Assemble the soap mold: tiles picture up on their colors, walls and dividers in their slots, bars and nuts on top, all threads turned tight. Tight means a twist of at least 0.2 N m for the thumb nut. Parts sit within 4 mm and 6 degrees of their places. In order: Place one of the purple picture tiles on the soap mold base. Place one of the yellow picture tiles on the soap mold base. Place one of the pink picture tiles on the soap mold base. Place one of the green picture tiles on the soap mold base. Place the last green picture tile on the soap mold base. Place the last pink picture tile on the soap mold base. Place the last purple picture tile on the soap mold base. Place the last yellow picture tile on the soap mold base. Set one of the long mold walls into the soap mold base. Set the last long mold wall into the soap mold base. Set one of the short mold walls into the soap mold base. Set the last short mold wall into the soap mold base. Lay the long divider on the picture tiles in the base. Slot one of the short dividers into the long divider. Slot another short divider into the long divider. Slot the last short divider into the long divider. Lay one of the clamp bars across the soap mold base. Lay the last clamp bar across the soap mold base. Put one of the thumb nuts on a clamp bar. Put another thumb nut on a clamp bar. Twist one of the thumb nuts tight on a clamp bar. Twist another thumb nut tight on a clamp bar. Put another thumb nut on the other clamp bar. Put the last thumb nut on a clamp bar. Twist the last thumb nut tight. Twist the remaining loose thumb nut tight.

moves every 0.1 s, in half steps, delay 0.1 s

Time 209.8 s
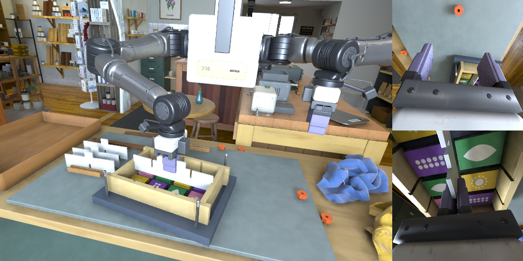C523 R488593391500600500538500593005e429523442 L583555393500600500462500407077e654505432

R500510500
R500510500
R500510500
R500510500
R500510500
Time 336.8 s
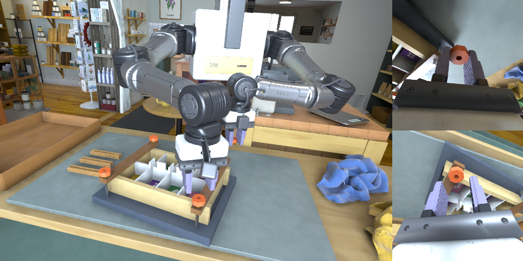C523 R506578351500600500405500470039e459527418 L535580416500600500591500541027e614542437

R500518500 L483482460500414500500
L486482465500416500500
R500500500 L487484469499418501500
R500500500 L491490475497422500500
L495508485499440499500
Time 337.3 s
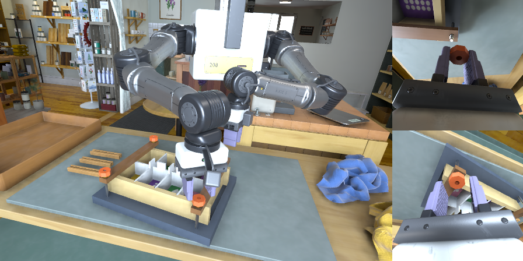C523 R506581351500600500405500468039e459528418 L532576406500600500535500594027e607544436

L497526492500460500500
L498532496500480500500e497514506
L499528499e500506503
L500518500
hold
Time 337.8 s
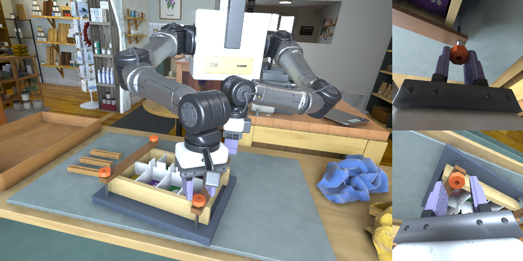C523 R506581351500600500405500468039e459528418 L531583405500600500516500599027e606547437

L500500500
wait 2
L500502500
L501504499
L503508500
L501508501
L499508501
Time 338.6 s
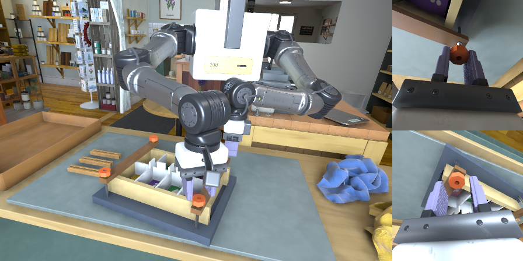C523 R506581351500600500405500468039e459528418 L532584405500600500517500599027e606548438

L499508499
L500508500
L500508500
L500510500
L500510500
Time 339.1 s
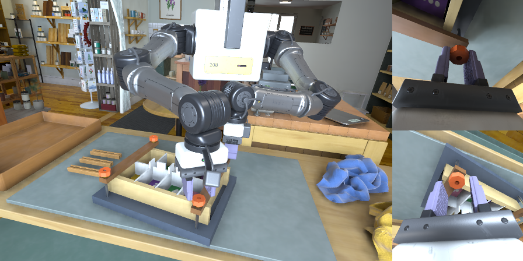C523 R506581351500600500405500468039e459528418 L531586405500600500517500599027e606549438

hold
hold
L499502499500500500510
hold
hold
hold
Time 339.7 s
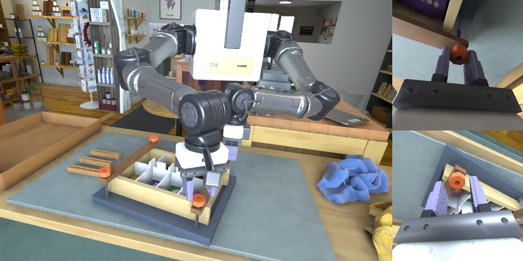C523 R507581352500600500405500468039e459528418 L531587405500600500517500599031e606549438

hold
hold
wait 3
L493500502
L483500503500500500482
L486500503
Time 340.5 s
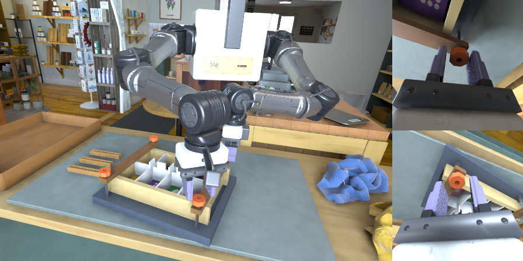C523 R506581351500600500405500468039e459528418 L529588405500600500517500599037e604549438

hold
hold
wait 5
L499500499499500501490
hold
hold
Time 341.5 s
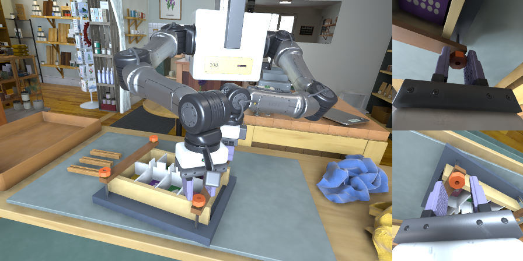C523 R507581352500600500405500468039e459528418 L529588406500600500517500599026e603549438

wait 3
R501514499
R501526499499500501500
R500530500
R499524499500500500479
R500516500
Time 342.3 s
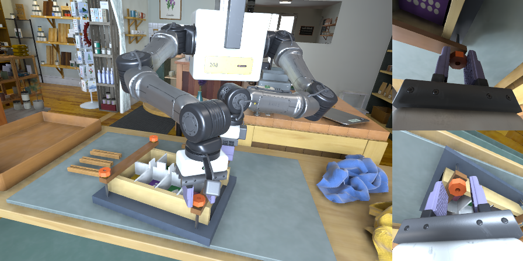C523 R507587351500600500405500468039e460530418 L529588406500600500517500599026e604549438

R500506500
R499502499
hold
R500500500500500500486
hold
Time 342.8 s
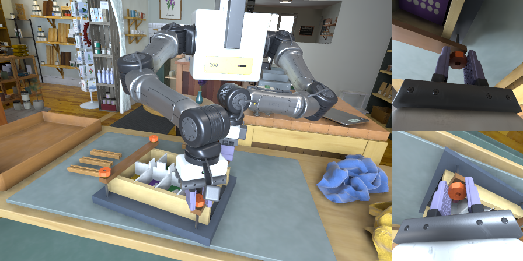C523 R507588351500600500405500468026e461531418 L529588406500600500517500599026e603549438

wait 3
R500500500500544500500 L499500499500544500500
R500502500500588500500 L499502499500588500500
R500502500500604500500 L499502499499602501500e508472488
R500502500500606500500 L499502499500604500500
R500502500500606500500 L500502500500606500500
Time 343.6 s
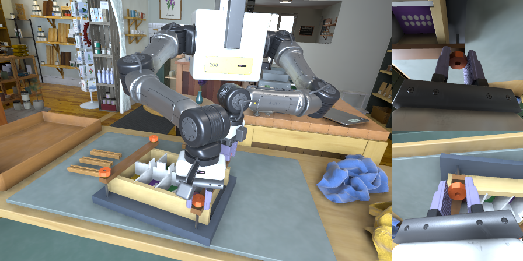C523 R507588351500600500405500530026e461532418 L529588406500600500571500571026e605544436

R500502500500606500500 L500502500500604500500
R500502500500606500500 L500502500500604500500
R500502500500606500500 L500502500500604500500e505472491
R501502499500606500500 L500502500500604500500
R501502499500606500500 L500502500500604500500
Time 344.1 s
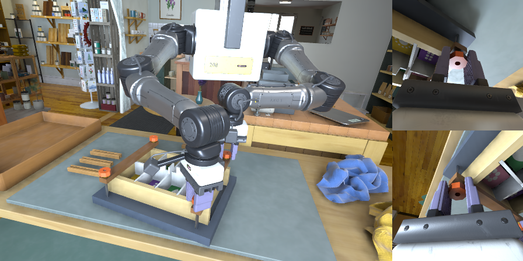C523 R507588352500600500475500597026e461533419 L529588406500600500598500479026e605538434

R501502499500606500500 L500502500500604500500
R501502499500606500500 L500502500500604500500
R501502499499606501500 L500502500500604500500
R501502499499606501500e504516504 L501502499500604500500e500480494
R500502497500606500500 L501502499500604500500
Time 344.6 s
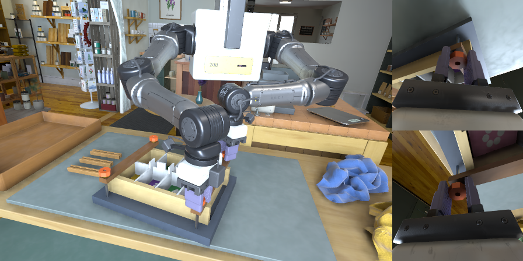C523 R507588352500600500568500573026e461536419 L529588406500600500537500407026e606533432

R500502497500608500500 L501502499500604500500
R500502497499608501500 L501502499500604500500
R500502497499606501500 L501502499500604500500e498482496
R500502497499606501500 L501502499500604500500
R500502497499606501500 L501502499500604500500
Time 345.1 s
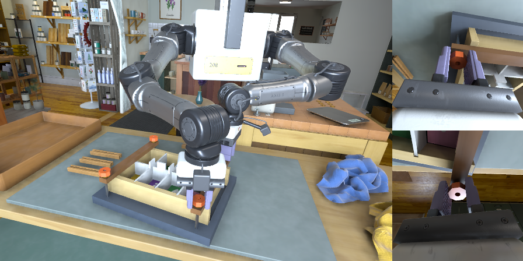C523 R507588352500600500598500480026e462539420 L529588406500600500442500418026e605529431

R500502497499606501500 L501502499499604501500
R500502497499606501500 L501502499499604501500
R499502499499606501500 L501502499500604500500e500484497
R499502499499608501500 L500502497500604500500
R499502499500606500500 L500502497499604501500
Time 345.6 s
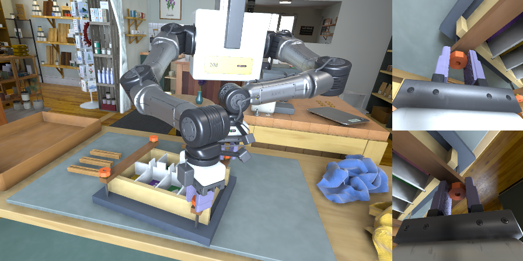C523 R507588352500600500535500406026e463541421 L529588406500600500400500504026e605525430

R499502499500606500500 L500502497499604501500
R499502499499606501500 L500502497500604500500
R499502499500600500500e512518505 L500502497500598500500e499488499
R499502499500562500500 L500502497499560501500
L500502497499522501500
